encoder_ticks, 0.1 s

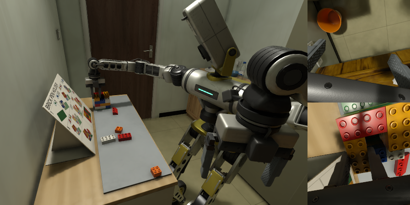R joints 64 81 -55 71 -97 96 92, 392 -587 892, 1 0 -100, -97 22 -1, 30. L joints 129 59 -103 100 -66 107 -90, 399 300 1074, 0 0 -100, -75 66 0, 110. Torso joints 334. Base. Camera 677 380 1331, -55 -71 -43, -81 59 6
2773,2965,1417,2859,948,3144,3094,30,3519,2720,873,3180,1292,3268,1024,110,334,0,0,2048

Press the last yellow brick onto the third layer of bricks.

2772,2962,1416,2855,947,3145,3092,1,3520,2718,874,3178,1293,3269,1024,110,334,0,0,2048
